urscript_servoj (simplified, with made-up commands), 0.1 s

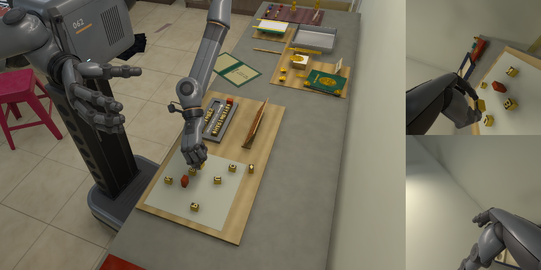R joints -38 95 63 140 -143 59 -21, 514 -279 522, 89 43 -12, 44 -90 4, 96, tips 17 -13 122, 29 106 123, 6 107 125, -18 107 121. L joints 82 41 -114 106 -3 -29 70, 517 -80 105, 44 0 -90, -26 96 -13, 9, tips 17 -28 123, 25 -64 125, 6 -44 69, -13 -41 61. Torso joints 713. Camera 864 -556 849, -39 56 -73, 85 53 -5
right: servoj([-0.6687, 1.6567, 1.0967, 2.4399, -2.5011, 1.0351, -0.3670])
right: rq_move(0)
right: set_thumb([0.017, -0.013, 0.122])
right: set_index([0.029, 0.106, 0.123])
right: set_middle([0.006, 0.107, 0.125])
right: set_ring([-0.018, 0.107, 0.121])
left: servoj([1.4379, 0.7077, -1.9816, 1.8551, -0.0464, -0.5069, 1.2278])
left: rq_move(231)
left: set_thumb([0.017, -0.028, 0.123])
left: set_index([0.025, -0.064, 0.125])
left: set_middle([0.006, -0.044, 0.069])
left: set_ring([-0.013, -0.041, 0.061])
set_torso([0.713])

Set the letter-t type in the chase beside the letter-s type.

right: servoj([-0.6689, 1.6575, 1.0966, 2.4387, -2.5003, 1.0352, -0.3673])
left: servoj([1.4452, 0.7692, -1.9948, 1.9948, 0.0051, -0.7099, 1.2733])
left: rq_move(255)
left: set_thumb([0.017, -0.031, 0.123])
left: set_index([0.025, -0.059, 0.124])
